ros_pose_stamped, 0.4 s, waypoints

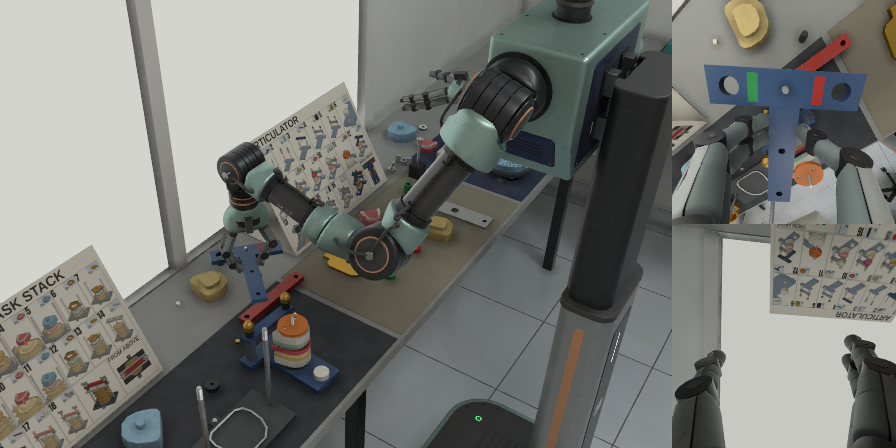R 474 -244 1135, 97 4 -25, -7 99 -12, 126, tips 0 -75 146, 12 74 147, -12 74 147. L 504 384 989, 0 -1 -100, -64 -77 1, 27, tips 0 21 146, 12 -23 147, -12 -23 146. Base. Camera -378 1319 2019, 47 -66 -59, -82 -58 0
right_pose: {position: {x: 0.4741, y: -0.2445, z: 1.1345}, orientation: {x: -0.065, y: 0.787, z: -0.026, w: 0.613}}
right_gripper: {position: 0.1261}
right_thumb: {thumb_x: 0.0000, thumb_y: -0.0749, thumb_z: 0.1456}
right_index: {index_x: 0.0115, index_y: 0.0736, index_z: 0.1467}
right_middle: {middle_x: -0.0115, middle_y: 0.0736, middle_z: 0.1467}
left_pose: {position: {x: 0.5040, y: 0.3840, z: 0.9886}, orientation: {x: 0.941, y: -0.338, z: 0.001, w: 0.004}}
left_gripper: {position: 0.0269}
left_thumb: {thumb_x: 0.0000, thumb_y: 0.0212, thumb_z: 0.1457}
left_index: {index_x: 0.0115, index_y: -0.0227, index_z: 0.1468}
left_middle: {middle_x: -0.0115, middle_y: -0.0228, middle_z: 0.1464}
base: {forward: 0.0000, left: 0.0000, turn_left: 0.000}

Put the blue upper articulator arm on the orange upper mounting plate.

right_pose: {position: {x: 0.4737, y: -0.2446, z: 1.1346}, orientation: {x: -0.067, y: 0.788, z: -0.027, w: 0.611}}
left_pose: {position: {x: 0.4441, y: 0.4510, z: 0.9967}, orientation: {x: 0.994, y: -0.105, z: -0.001, w: 0.006}}
left_gripper: {position: 0.0125}
left_thumb: {thumb_x: 0.0000, thumb_y: 0.0078, thumb_z: 0.1411}
left_index: {index_x: 0.0115, index_y: -0.0120, index_z: 0.1440}
left_middle: {middle_x: -0.0115, middle_y: -0.0134, middle_z: 0.1439}
base: {forward: -0.0001, left: 0.0000, turn_left: 0.000}
